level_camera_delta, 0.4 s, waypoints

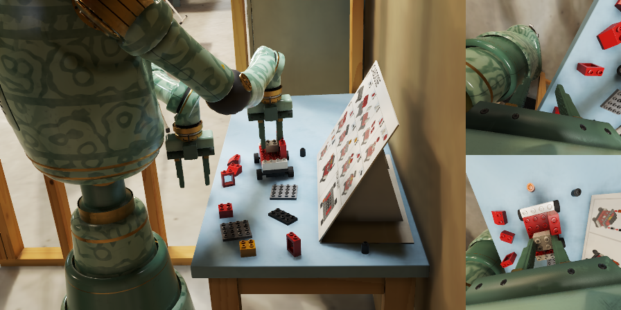R 52 621 1388, 0 100 0, 100 0 4, 31. L -143 652 1264, 0 100 0, 100 0 8, 50. Base. Camera 1440, -3 42 91, 100 8 0

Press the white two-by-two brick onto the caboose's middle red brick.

R501504501500500500470 B500500500
